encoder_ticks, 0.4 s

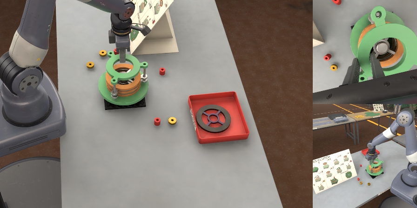R joints -12 30 103 -1 46 31, 434 75 949, 0 -1 -100, -33 -95 1, 25. Torso joints 541. Base. Camera -95 -1137 2277, 31 56 -77, 90 -44 5
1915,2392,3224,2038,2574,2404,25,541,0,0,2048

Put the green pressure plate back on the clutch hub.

1911,2397,3222,2030,2575,2414,0,541,0,0,2048
